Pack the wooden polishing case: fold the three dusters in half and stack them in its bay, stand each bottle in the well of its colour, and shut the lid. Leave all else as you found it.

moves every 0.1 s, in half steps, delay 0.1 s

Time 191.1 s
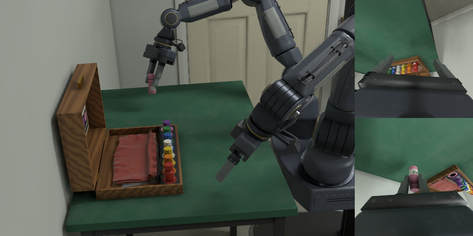C527 R466662621467588465573500432025e560594660 L521662489454585524452500412110e607581516

R528498415498478500500
R528500415500478500500
R526500415500478500500
R526500415500480500500
R526500415500480500500
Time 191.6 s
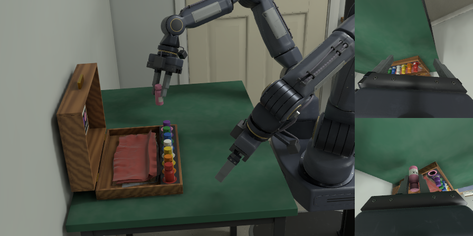C527 R473662598476588459586500449025e556594656 L521662489454585525452500412110e607581516

R524500415498480500500
R520502421498484500500
R515506431500488500500
R510518452
R505526476
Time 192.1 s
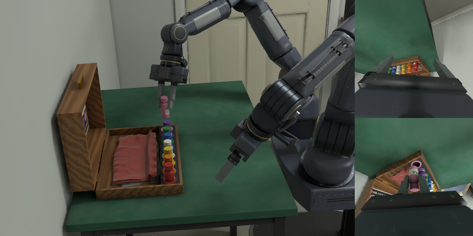C527 R479663576483588456593500463025e550595648 L521662489454585524452500412110e607581516

R502528490
R502522496
R502512500
hold
hold
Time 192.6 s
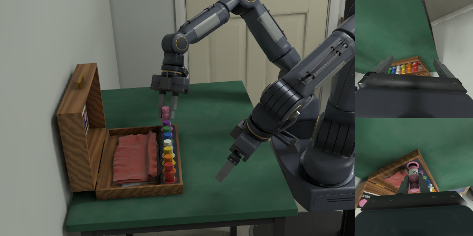C527 R479670572483588455593500464025e547596647 L521662489454585525452500412110e607581516

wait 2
R502500502
R500504502
R500506502
R502506500
R502506500
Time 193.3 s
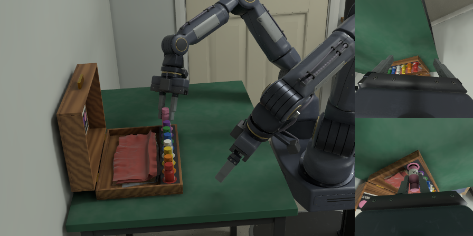C527 R479671572483588455593500464025e547597647 L521662489454585525452500412110e607581516

R502508500
R502506502
R502504502
hold
hold
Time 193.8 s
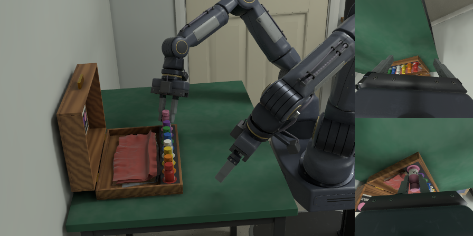C527 R479673572483588455593500464025e546597647 L521662489454585525452500412110e607581516

hold
R500500500
R500504500
R502508502
R502508502
R502508500
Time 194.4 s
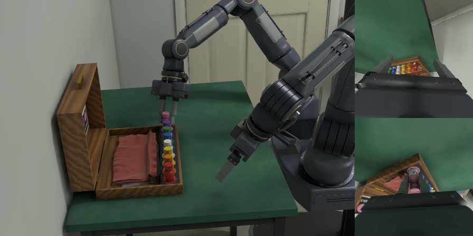C527 R479674572483588455593500464025e546597647 L521662489454585525452500412110e607581516

R502510500
R502508500
R502506502
hold
hold
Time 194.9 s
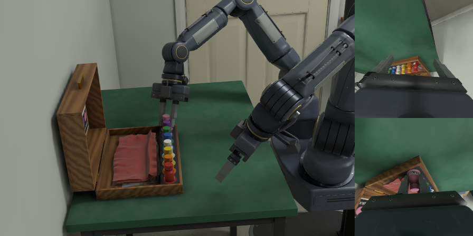C527 R479677572483588455593500464025e545598647 L521662489454585525452500412110e607581516

hold
R502498500500500500512
hold
hold
hold
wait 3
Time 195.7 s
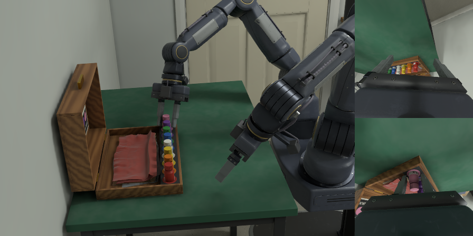C527 R479677572483588455593500464037e545598647 L521662489454585525452500412110e607581516

hold
hold
hold
R502486502
R502472504500500502503
R506460508
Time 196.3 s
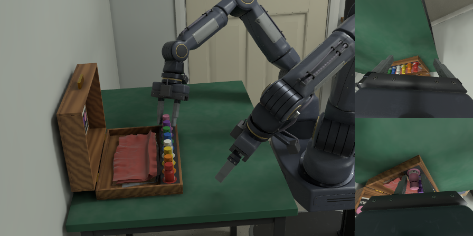C527 R479675572483588455593500464037e545598647 L521662489454585525452500412110e607581516

R507456514500500500512
R513462529
R518472541498502502523
R527482553494508502500
R535488562492512504509
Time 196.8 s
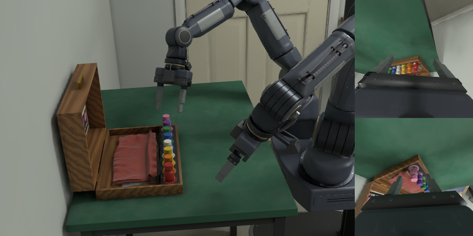C527 R483666580481587455593500462062e553594651 L521662489454585525452500412110e607581516

R537492566492516506500
R539494568492516506508
R539496568490516506500
R539496566490516506507
R539496566490518506500
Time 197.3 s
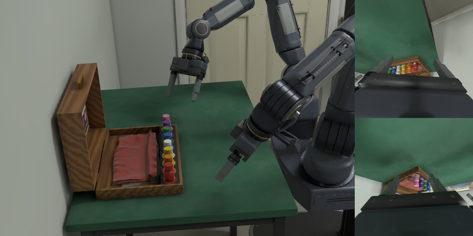C527 R492664598470582451586501449085e573589660 L521662489454585525452500412110e607581516

R537496564490518504504
R531496556492514504500
R524498543496510504500
R515498525498506502500
hold
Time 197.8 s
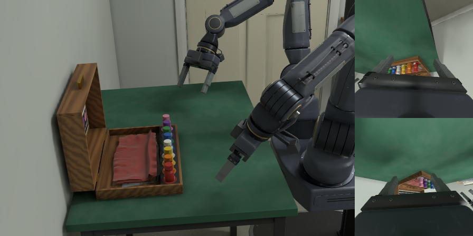C527 R500663612460577450578500438090e592585658 L521662489454585525452500412110e607581516

hold
hold
L480490499502496502500
L458478500502494504500
L436470501502492504500
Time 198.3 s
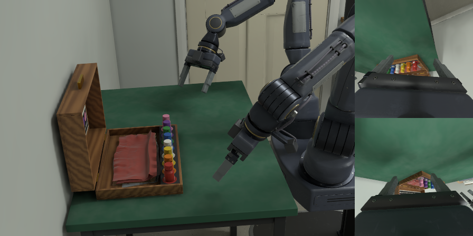C527 R501663612460577450578500438090e593585658 L518660489453585524454500411110e607582515

R502500500 L424464502502490506496
L420460504504488506500
L420460506504488506495
L420460508504490508500
L421460510502490508500
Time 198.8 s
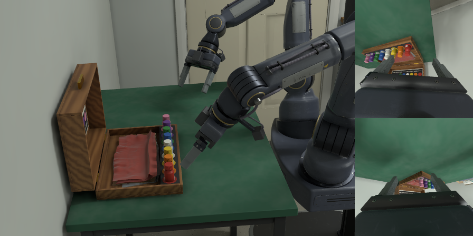C527 R501663612460577450578500438090e593585658 L497651490447582522462500407105e602584502

L421458514502488508500
L423460516504486508496e458526450
L423458518504486508500
L427458519502488508500
L433460523502488508500
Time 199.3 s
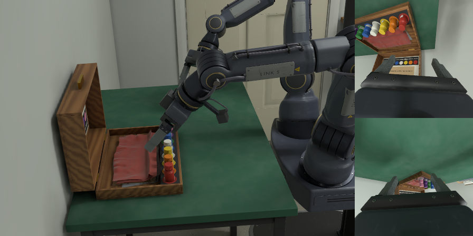C527 R501663612460577450578500438090e593585658 L475640494439578517473500404101e591591488

L441464523502488508497
L447466525502488508500
L449468530502490506500
L452470532502490506500
L452470534500490506500
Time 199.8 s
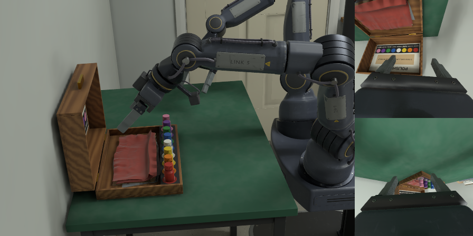C527 R501663612460577450578500438090e593585658 L459631501433574512483501401098e577595486

L454470538500490508500
L458472540500490508497
L460472542502490506500
L462474544502490506500
L462474546500492506500
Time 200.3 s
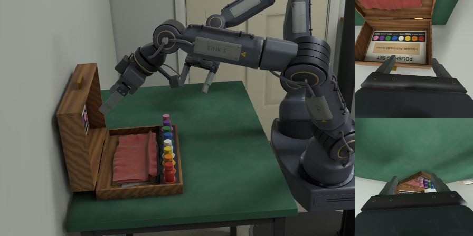C527 R501663612460577450578500438090e593585658 L447623511429570506493501400095e565597491

L466474548500492506497
L470476551500490506500
L471478555500490506500
L473478555500492506500
L477480555500492506500
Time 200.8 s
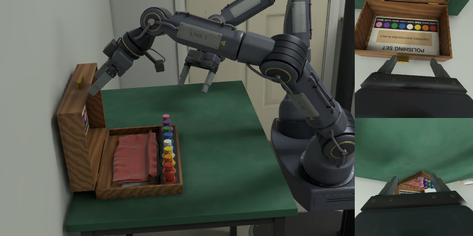C527 R501663612460577450578500438090e593585658 L437618525425566499501500400092e554598502

L484484549500494506500
L490488538500496504500
L495492518
L500496506
hold
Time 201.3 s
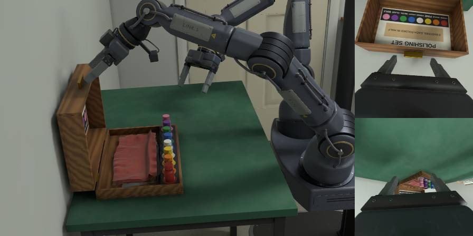C527 R501663612460577450578500438090e593585658 L433614535423564496506500400092e549599510

hold
L498502500500500500496
L492504500500500500493
L488508499
L486510501
L484512501500500500497
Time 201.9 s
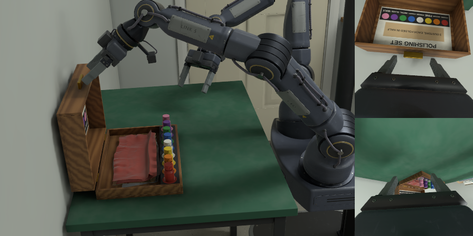C527 R501663612460577450578500438090e593585658 L432615535423564496506500400085e547600511

L484510499500500502493
L486510499
L486512499
L488508501
L490506502
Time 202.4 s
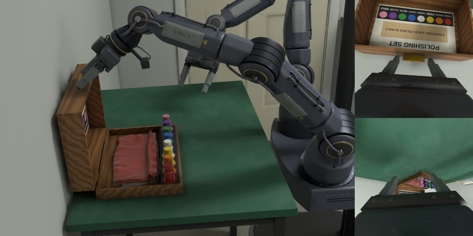C527 R501663612460577450578500438090e593585658 L427619535423563496506500400078e543603513

hold
hold
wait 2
L502498498500500500495
hold
L502500500500500500495
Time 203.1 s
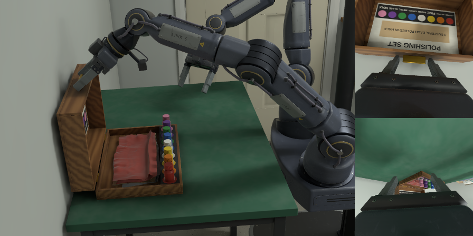C527 R501663612460577450578500438090e593585658 L425620535423563496506500400078e542604513

hold
hold
L502498500500500500495
hold
L502498498500500500495
hold
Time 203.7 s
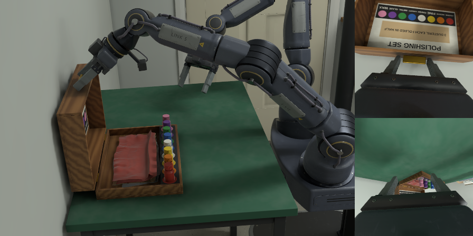C527 R501663612460577450578500438090e593585658 L425620535423564496506500400068e542604513

L504498500500500500495
L504498500
L502498500500500500495
hold
L502498502500500500495
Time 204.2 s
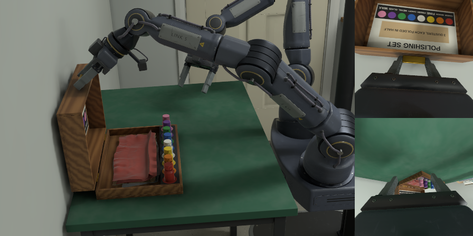C527 R501663612460577450578500438090e593585658 L425620535423564495506500400060e542604513

Le494506496
hold
hold
hold
L510498500
L520496501
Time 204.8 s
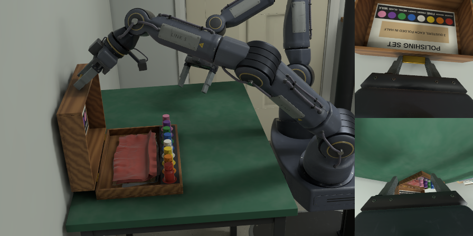C527 R501663612460577450578500438090e593585658 L425620535423564495506500400060e542605513

L530496501500500498500
L536496502
L538498502
L538498502500500498500
L538500502500498496500
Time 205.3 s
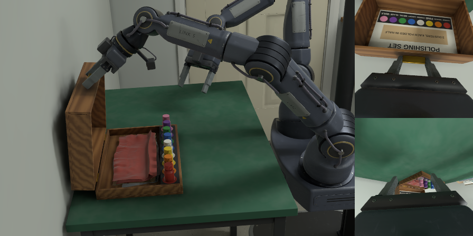C527 R501663612460577450578500438090e593585658 L432620536423564496505500400060e548600509

L538500502
L538502502500500498500
L536502502500500498500
L536504502
L536504502500498496500
